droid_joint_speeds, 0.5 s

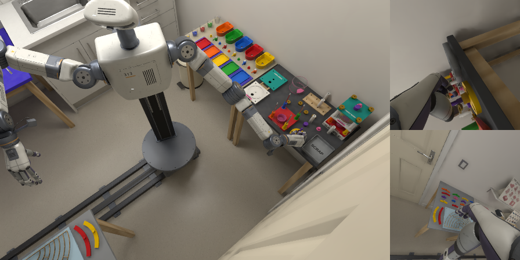R joints 41 123 -41 119 109 -46 8, 390 -488 405, 0 0 -100, 100 0 0, 96, tips 15 -12 123, 21 106 124, 4 106 125, -13 107 122, -28 104 102. L joints 28 36 -15 40 -37 -66 27, 464 734 45, -59 72 -37, -78 -63 2, 10, tips 15 -29 124, 15 -64 126, 6 -43 74, -10 -41 65, -21 -39 59. Torso joints 790. Base. Camera 891 60 1276, -46 9 -88, 30 95 -6

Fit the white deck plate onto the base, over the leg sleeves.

[0.00, 0.00, 0.00, 0.00, 0.00, 0.00, 0.00, 0.00, 0.000, 0.000, 0.000, 0.000, 0.000, 0.000, 0.000, 0.000, 0.000, 0.000, 0.000, 0.000, 0.000, 0.000, 0.000, -0.04, 0.03, 0.03, 0.12, 0.04, -0.05, -0.06, 0.89, 0.000, 0.000, 0.000, 0.000, 0.000, 0.000, 0.000, 0.000, 0.000, 0.000, 0.000, 0.000, 0.000, 0.000, 0.000, 0.000, 0.000, 0.000, 0.000]
